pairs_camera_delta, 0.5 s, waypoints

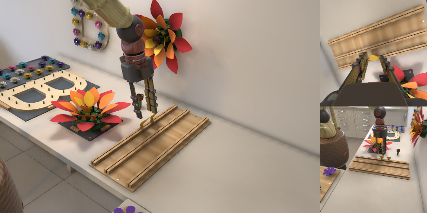R -50 10 1044, 14 87 48, -77 40 -49, 40. Base. Camera 647, 6 -86 -51

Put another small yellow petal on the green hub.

position x=+5 y=+31 z=+18 rotation rx=-0.5 ry=+0.5 rz=+0.0 | base forward=+0 left=+0 turn_left=+0.0
